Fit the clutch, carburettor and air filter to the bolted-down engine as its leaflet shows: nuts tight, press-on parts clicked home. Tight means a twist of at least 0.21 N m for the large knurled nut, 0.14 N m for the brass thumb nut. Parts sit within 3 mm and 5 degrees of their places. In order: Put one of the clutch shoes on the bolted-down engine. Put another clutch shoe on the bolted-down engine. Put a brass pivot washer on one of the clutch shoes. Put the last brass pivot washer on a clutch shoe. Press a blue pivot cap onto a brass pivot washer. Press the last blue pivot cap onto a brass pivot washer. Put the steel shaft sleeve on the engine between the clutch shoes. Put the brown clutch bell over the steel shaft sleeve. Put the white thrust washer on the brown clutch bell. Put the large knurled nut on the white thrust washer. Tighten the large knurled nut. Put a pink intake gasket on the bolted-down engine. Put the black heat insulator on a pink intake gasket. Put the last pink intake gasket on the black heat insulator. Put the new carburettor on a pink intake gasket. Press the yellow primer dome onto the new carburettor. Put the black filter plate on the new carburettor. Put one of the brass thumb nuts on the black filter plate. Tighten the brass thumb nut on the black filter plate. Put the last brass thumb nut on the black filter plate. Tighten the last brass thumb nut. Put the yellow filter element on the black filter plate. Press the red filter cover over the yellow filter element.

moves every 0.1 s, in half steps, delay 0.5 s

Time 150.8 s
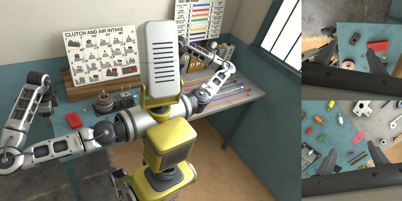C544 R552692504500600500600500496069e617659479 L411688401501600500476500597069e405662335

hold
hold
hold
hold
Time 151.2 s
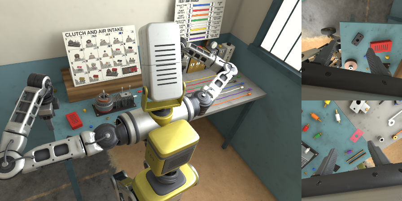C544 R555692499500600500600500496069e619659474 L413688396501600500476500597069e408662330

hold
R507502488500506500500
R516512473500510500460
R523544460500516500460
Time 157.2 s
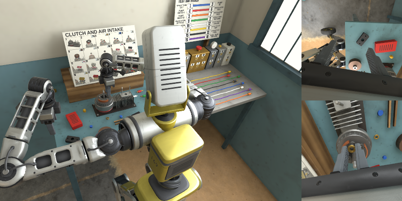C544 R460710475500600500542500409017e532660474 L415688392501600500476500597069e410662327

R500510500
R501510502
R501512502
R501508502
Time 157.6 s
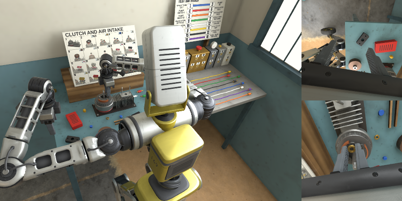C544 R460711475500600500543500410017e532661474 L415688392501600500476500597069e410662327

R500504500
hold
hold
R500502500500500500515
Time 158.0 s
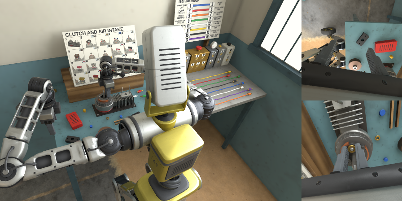C544 R460714474500600500543500410017e532662474 L415688392501600500476500597069e410662327

R500502500500500500509
R500502500
hold
R506492499 L505494506500494500500
R519472498500498500500 L512484516500484500500
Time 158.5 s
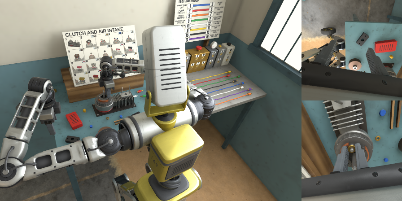C544 R460714474500600500542500409022e532663474 L415688392501600500476500597069e410662327

R545460492500496500500 L527492534500468500460
R580464486500494500500 L543520553500450500460
R602472482500492500500 L552544566500436500463
R612476480500492500500 L555552569500430500500
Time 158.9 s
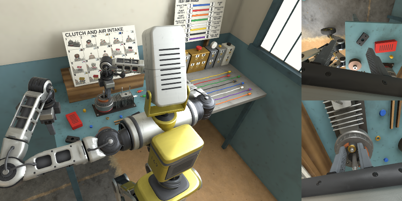C544 R460714474500600500542500409026e532663474 L415688392501600500476500597069e410662327

R616480478499492498500 L556554571500430500500
R617480480499492498500 L556556571501430502500e488474581
R617480480499490498500 L557556573503428501500e495470587
R616480478497490499500 L559556572502428499500e500476593
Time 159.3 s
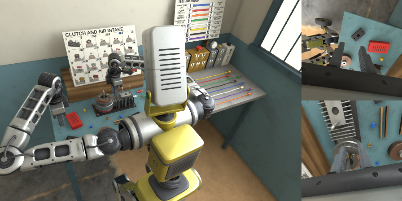C544 R473707472500600501546501411026e542660479 L423689401500600500448500586029e407658333

R616480483497492499500 L557556573502430499500
R617478489499492498500 L557556573502430499500
R616478498499490498500 L557554573502428499500
R618478510499490498500 L556554571500428500500
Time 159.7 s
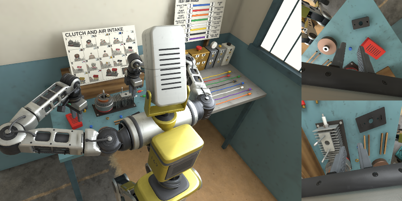C544 R498702468499600501551501414026e565658486 L435701417500600499412500547027e404652350

R616480525499492498500 L554556572501430502500
R614480534499492498500e618504437 L553556570503432501500
R611478538499490498500e608504429 L545554558502444499500
R610478541499490498500e591508426 L530552539502462499500
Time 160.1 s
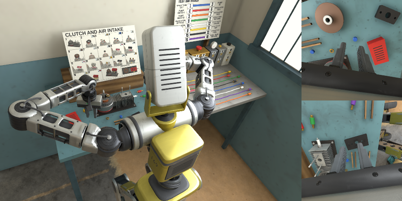C544 R524698465499600501557501418026e589658485 L447713432500600500400500495027e405649372

R608480541499492498500e580508422 L515538522503480501500
R606480540499492498500 L504516509500492500500
R592482536499492498500 L501504502500498500500
R573486527499494498500
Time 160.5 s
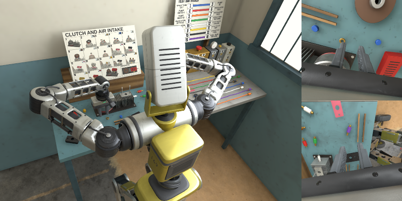C544 R546694470499600501562501421026e615659475 L458724446500600499413500451027e412651393

R546492518
R520496508502498499500
hold
R500500500
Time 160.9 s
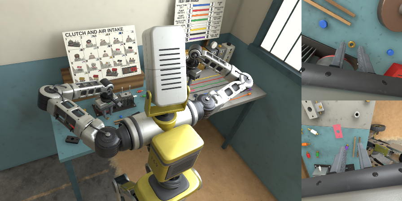C544 R572689479499600500567500426026e633661458 L462732451500600499424500435027e416655401

hold
L498506501
L496518502
L496528502
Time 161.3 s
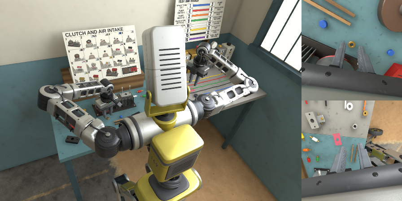C544 R580687483500600500569500428026e638662451 L462732451500600500423500436027e416655401

L497530504
L499522503
L500510500
hold
hold
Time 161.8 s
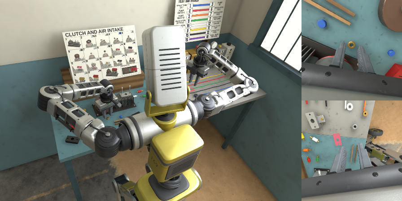C544 R580687482500600500569500428026e638662451 L462734452500600500423500436027e416656401

L500500500500500500473
hold
hold
hold
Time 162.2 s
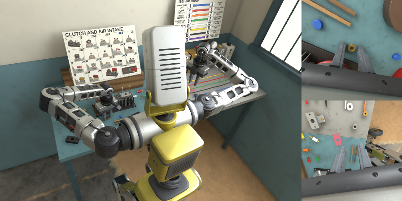C544 R580687483500600500569500428026e638662451 L462738452500600500423500436027e416659402

hold
hold
L500476500
L498446501500502500500
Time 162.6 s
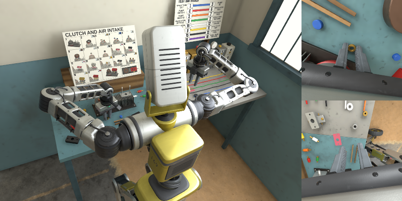C544 R580687482500600500569500428026e638662451 L462738452500600500423500436017e416659402

L497416504500512500500e498454487
L494402507500524500500e500450487
L490412516500546500500e502460490
L485430520500564500500
L484442523500572500500
L483446524500572500500
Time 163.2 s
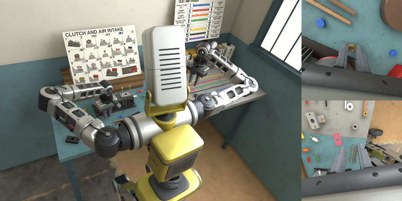C544 R580687483500600500569500428026e638662451 L461733452500600500423500436017e415656401

L483448526498572501500
L485448525498574501500
L485448525500574500500
L483448524502572499500
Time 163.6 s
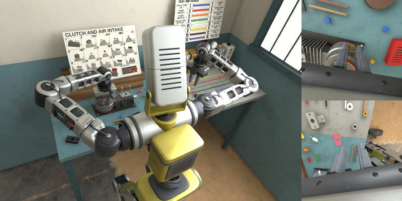C544 R580687482500600500569500428026e638662451 L459714455500600500407500464017e416647398

L483448524503572501500
L483450526501574502500
L485456525500572500500
L486470522500566500500
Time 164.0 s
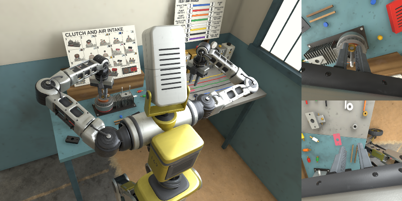C544 R580687482500600500569500428026e638662451 L456703460500600500401500512017e417645400

L489512514500550500500e503506507
L493558508500530500500e495522504
L495580504
L499582503
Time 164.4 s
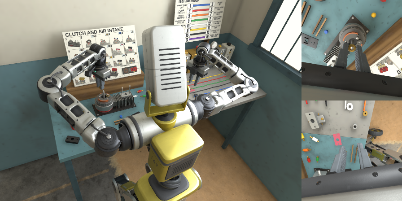C544 R580687482500600500569500428026e638662451 L452692465500600501422500562017e419643402

L500574500501500502500
L500560500
L502534499
hold
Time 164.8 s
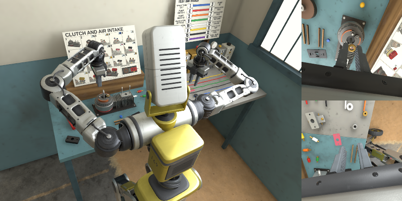C544 R580687482500600500569500428026e638662451 L450693469500600500457500590017e420645404

L500500500
hold
hold
hold
